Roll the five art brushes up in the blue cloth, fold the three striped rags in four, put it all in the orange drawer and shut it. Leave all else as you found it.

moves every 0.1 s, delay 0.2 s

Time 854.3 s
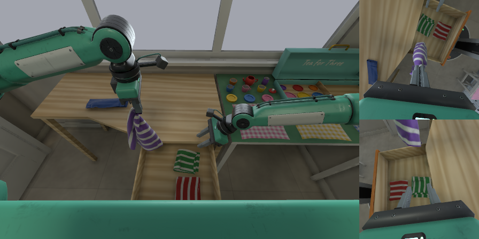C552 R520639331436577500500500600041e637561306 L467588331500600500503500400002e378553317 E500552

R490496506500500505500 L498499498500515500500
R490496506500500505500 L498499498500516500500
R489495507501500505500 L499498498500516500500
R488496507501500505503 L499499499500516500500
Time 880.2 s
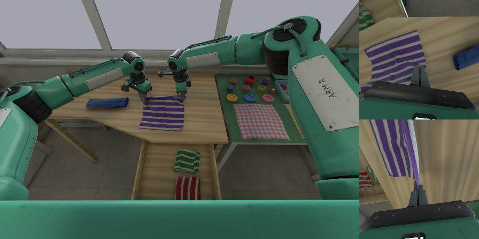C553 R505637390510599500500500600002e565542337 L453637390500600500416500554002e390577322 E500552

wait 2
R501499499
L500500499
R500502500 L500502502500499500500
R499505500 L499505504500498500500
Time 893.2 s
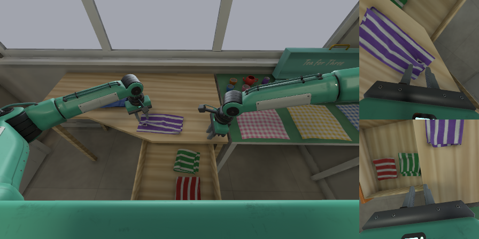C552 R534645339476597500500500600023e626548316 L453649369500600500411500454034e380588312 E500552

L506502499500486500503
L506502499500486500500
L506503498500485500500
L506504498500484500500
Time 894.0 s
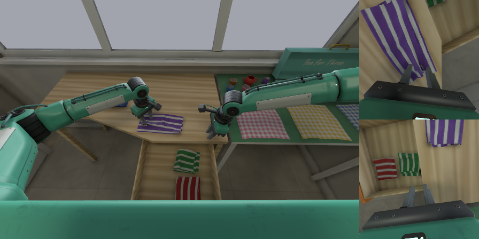C552 R534644339476597500500500600023e626548316 L458653369500600500441500419037e384592314 E500552

L506505499500482500500
L506506499500483500500
L506506499500484500500
L505505499501486500500
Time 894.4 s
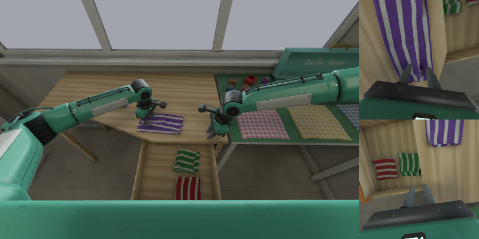C552 R534644339476597500500500600023e626548316 L461655369500600500463500407040e387595314 E500552

L505505498501487500500
L504504498500489500503
L503503499500491500500
L502501500500493500500
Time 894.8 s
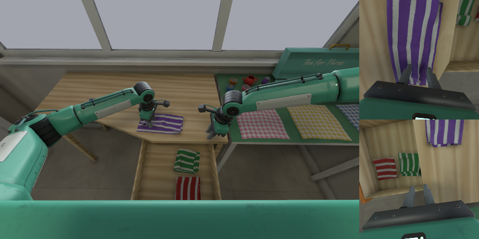C552 R534644339476597500500500600023e626548316 L463658368500600500483500401040e389598314 E500552

L502501499500496500500
L501500499500498500500
hold
hold
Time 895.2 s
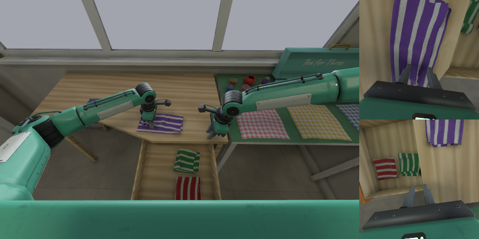C552 R534644339476597500500500600023e626548316 L464659368500600500491500400043e389599314 E500552

hold
L500500499
L500502499
L500504499
L500505499
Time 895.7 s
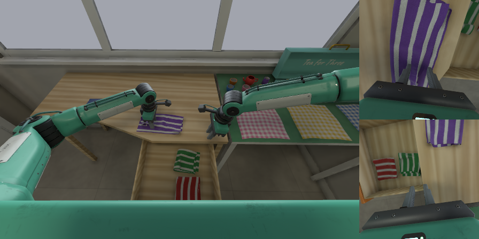C552 R534644339476597500500500600023e626548316 L464659368500600500492500400043e389599314 E500552

L499505499
L499505499
L499505499
L500505499
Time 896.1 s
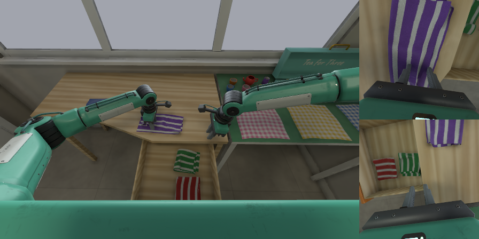C552 R534644339476597500500500600023e626548316 L464662368500600500492500400043e390600313 E500552

L500505500
L500504500
L500499499
hold
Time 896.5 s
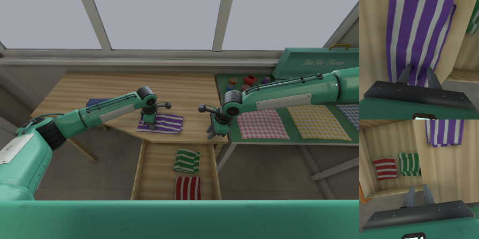C552 R534644340476597500500500600023e626548316 L464664369500600500492500400043e390601313 E500552

hold
hold
hold
hold
hold
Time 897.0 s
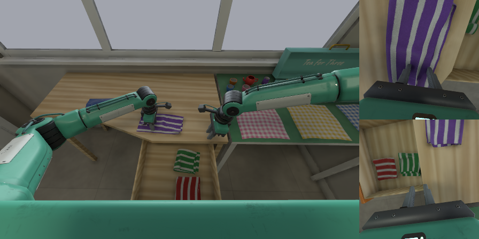C552 R534644339476597500500500600023e626548316 L464663368500600500492500400043e390601313 E500552

L500498499500500500494
hold
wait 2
L500499500500500500494
hold
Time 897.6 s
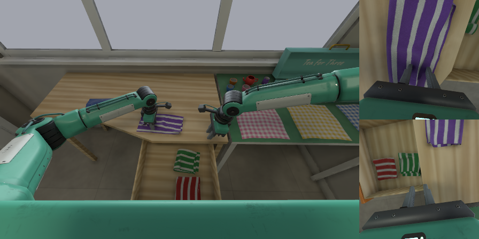C552 R534644339476597500500500600023e626548316 L464663368500600500492500400037e390601313 E500552

hold
hold
L499499499500500500493
hold
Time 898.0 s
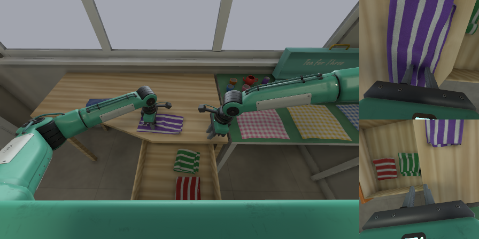C552 R534644339476597500500500600023e626548316 L464663369500600500492500400031e390601313 E500552

hold
L500499499
L500499499500500500495
hold
hold
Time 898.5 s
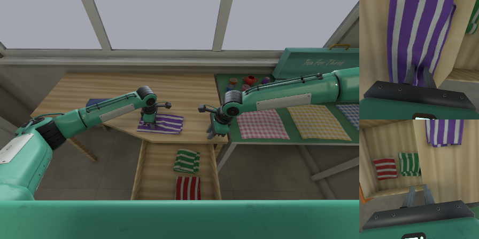C552 R534644339476597500500500600023e626548316 L464663368500600500492500400019e390601313 E500552

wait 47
L500499499501500500493
hold
hold
hold
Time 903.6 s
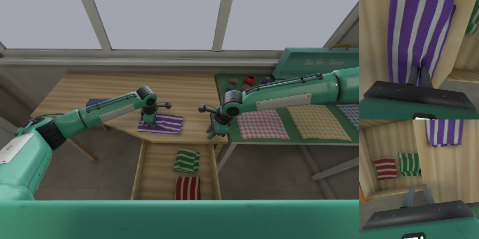C552 R534644339476597500500500600023e626548316 L464663368500600500492500400012e390601313 E500552

L500499499500500500496
hold
hold
hold
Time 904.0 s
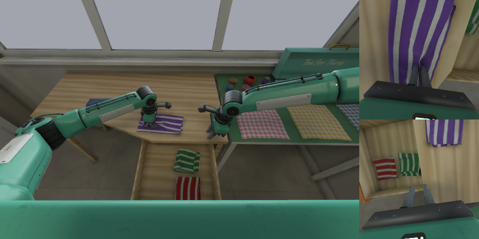C552 R534644339476597500500500600023e626548316 L464663368500600500492500400008e390601313 E500552

L500500499
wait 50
L500499499
L500497500
L499494500
L499490501
L499487501500500500495
L499485501
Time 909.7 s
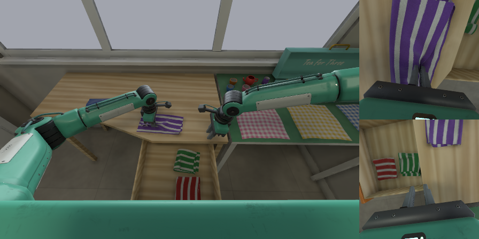C552 R534644339476597500500500600023e626548316 L464660369500600500492500400006e390600313 E500552

L498486500
L499486500
L499488500
L499491501
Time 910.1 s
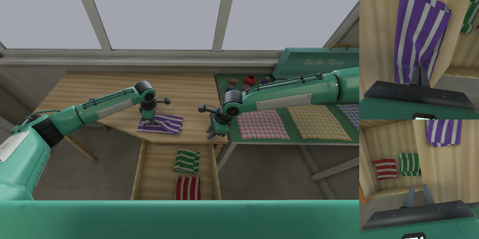C552 R534644339476597500500500600023e626548316 L464655369500600500492500400003e389598314 E500552

L499495500
hold
hold
hold
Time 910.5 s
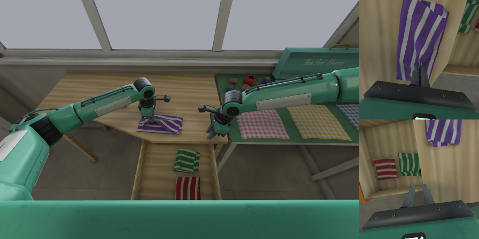C552 R534644339476597500500500600023e626548316 L463653370500600500492500400003e389597314 E500552

L500499500
L501495501
L501490503
L501485506
L501482508
L501482510
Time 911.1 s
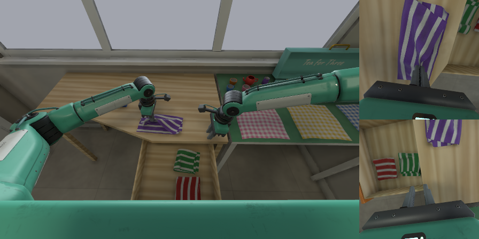C552 R534644339476597500500500600023e626548316 L464651371500600500492500400003e389595315 E500552

L502483511
L502485511
L502488512
L502493512
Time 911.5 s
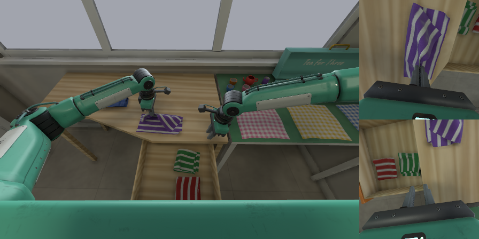C552 R534644339476597500500500600023e626548316 L464644375500600500492500400003e392592318 E500552

L502496513
L502497514
L502497516
L502497517
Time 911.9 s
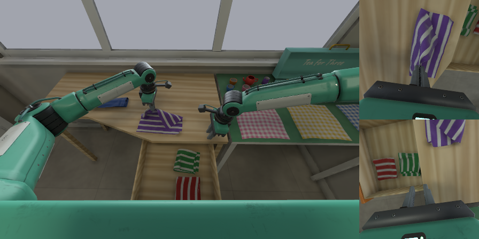C552 R534644339476597500500500600023e626548316 L465641381500600500492500400003e395591321 E500552

L502498517
L503498516
L502499516
L502500516
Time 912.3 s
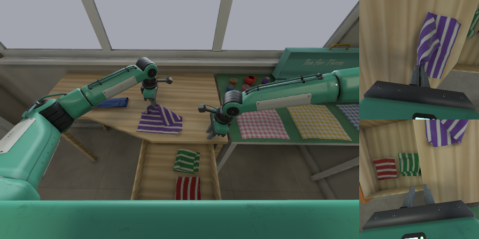C553 R534644339476597500500500600023e626548316 L466641389500600500492500400003e400589324 E500552

L501502515501500500500
L502504515502500500500
L502506514502500500500
L502507514502500500500
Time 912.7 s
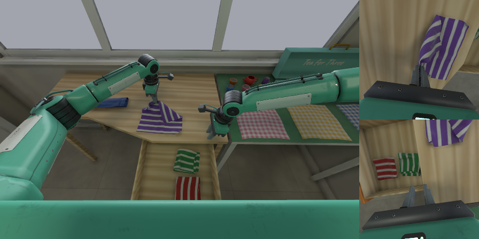C553 R534644339476597500500500600023e626548316 L467642396500600501492501400003e405589326 E500552

L502508514503500500500
L501508514503500500500
L501508512503500499500e510499504
L501509511503500499500
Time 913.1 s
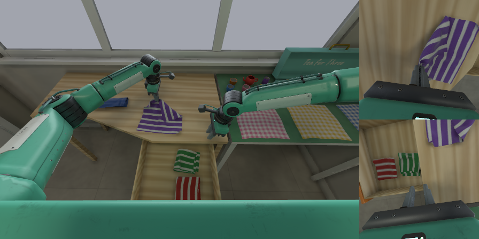C553 R534644339476597500500500600023e626548316 L468645402500600504492504400003e409589327 E500552

L500509512503500500500
L501510512503500500500
L501510512503500500500
L501511511504500499500
